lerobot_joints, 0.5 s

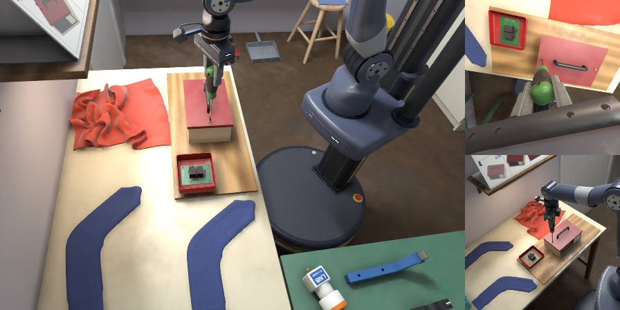R joints 20 28 80 -1 72 -23, 489 -157 279, 0 -1 -100, 6 -100 1, 32. Torso joints 501. Base. Camera 857 418 843, -38 -47 -80, -83 55 8
{"j1.pos": 19.8, "j2.pos": 27.8, "j3.pos": 79.6, "j4.pos": -0.7, "j5.pos": 72.2, "j6.pos": -22.8, "grip.pos": 29, "t1.pos": 501.0, "forward.pos": 0.0, "left.pos": 0.0, "turn_left.pos": 0.0}

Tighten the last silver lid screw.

{"j1.pos": 19.9, "j2.pos": 28.1, "j3.pos": 79.7, "j4.pos": -0.3, "j5.pos": 72.1, "j6.pos": 42.6, "grip.pos": 0, "t1.pos": 500.7, "forward.pos": 0.0, "left.pos": 0.0, "turn_left.pos": 0.0}
